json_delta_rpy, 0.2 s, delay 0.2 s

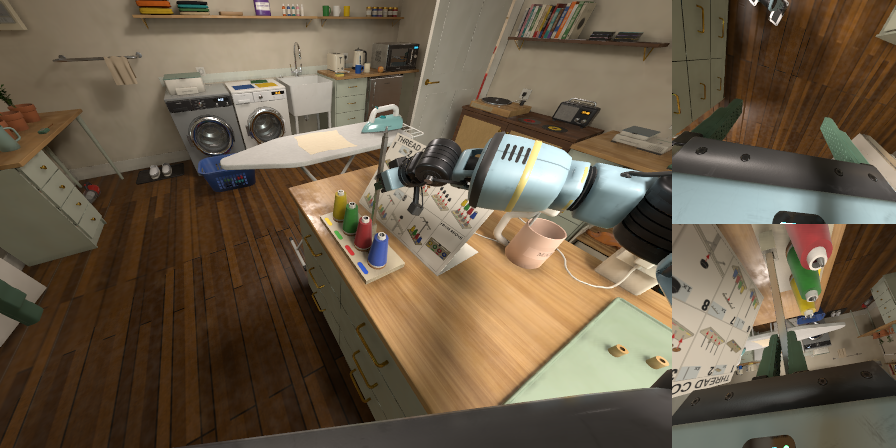R 680 -190 219, 69 28 -66, -37 93 1, 11. L 280 396 311, 0 0 -100, -43 90 0, 110. Base. Camera 146 -8 566, 74 -7 -67, -10 -100 0

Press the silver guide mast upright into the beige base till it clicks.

{"right": {"position": {"x": 0.4, "y": 0.2, "z": -2.7}, "grip": 0.00}}
